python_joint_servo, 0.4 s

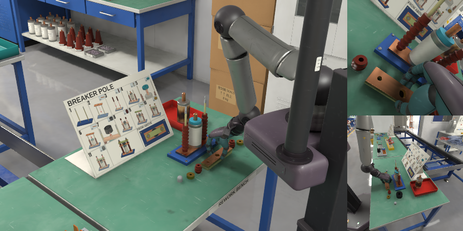R joints -14 73 -14 114 -27 -49 15, 454 56 827, 0 0 -100, 90 43 0, 30, tips 15 23 124, 24 69 125, 6 69 125, -10 40 60, -21 40 55. Torso joints 857. Camera -733 795 1756, 80 -37 -48, -42 -91 1
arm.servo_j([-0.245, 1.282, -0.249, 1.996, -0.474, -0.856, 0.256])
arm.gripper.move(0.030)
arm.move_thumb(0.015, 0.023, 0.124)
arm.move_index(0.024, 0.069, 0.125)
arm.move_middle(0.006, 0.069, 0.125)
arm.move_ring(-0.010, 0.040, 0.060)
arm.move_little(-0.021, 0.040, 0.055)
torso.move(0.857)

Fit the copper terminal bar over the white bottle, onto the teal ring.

arm.servo_j([-0.257, 1.002, -0.266, 2.110, -0.599, -0.709, 0.350])
arm.gripper.move(0.016)
arm.move_thumb(0.018, 0.051, 0.115)
arm.move_index(0.022, 0.053, 0.120)
arm.move_middle(0.005, 0.056, 0.120)
arm.move_ring(-0.010, 0.041, 0.058)
arm.move_little(-0.021, 0.040, 0.053)
